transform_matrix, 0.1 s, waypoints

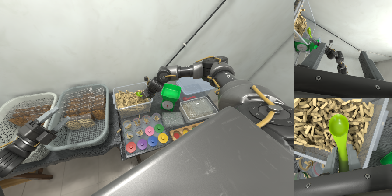R 574 -282 193, 42 17 -89, 23 -97 -7, 19. L 512 165 411, 50 -86 0, 0 0 100, 75. Base. Head -30 52. Camera 115 -39 838, 53 -31 -79, -50 -87 0
right matrix: 0.877 0.229 0.423 0.574 0.174 -0.971 0.165 -0.282 0.448 -0.072 -0.891 0.193; gripper: 0.019
left matrix: 0.864 0.001 0.504 0.512 0.504 0.001 -0.864 0.165 -0.001 1.000 0.001 0.411; gripper: 0.075
base: 0.000 0.000 0.000
head: -0.525 0.906

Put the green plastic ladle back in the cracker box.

right matrix: 0.859 0.218 0.462 0.573 0.148 -0.972 0.183 -0.283 0.489 -0.089 -0.868 0.185; gripper: 0.012
left matrix: 0.865 0.009 0.502 0.512 0.502 0.004 -0.865 0.166 -0.010 1.000 -0.001 0.410
base: 0.001 0.000 0.000
head: -0.516 0.894
